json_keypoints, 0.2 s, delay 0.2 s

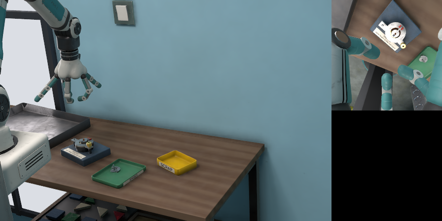R 564 72 214, 1 9 -100, -59 -80 -8, 38, tips 0 -29 133, 113 -37 129, 15 21 133, -15 21 133, -113 -37 129. Camera -876 -909 852, 84 38 -38, 38 -92 -8
{"arm": {"points": [563.0, 61.9, 333.6, 581.6, 95.8, 216.3, 547.2, 49.1, 211.8], "thumb": [0.0, -29.4, 133.1], "index": [112.8, -36.8, 129.2], "middle": [15.0, 21.1, 132.7], "ring": [-15.1, 21.1, 132.7], "little": [-112.8, -36.8, 129.2]}}

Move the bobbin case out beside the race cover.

{"arm": {"points": [570.9, 63.3, 327.7, 589.6, 83.5, 207.8, 552.9, 43.1, 207.7], "thumb": [0.0, -29.0, 132.8], "index": [112.8, -36.6, 128.6], "middle": [14.3, 19.2, 132.5], "ring": [-14.3, 19.7, 132.8], "little": [-112.9, -36.6, 128.6]}}
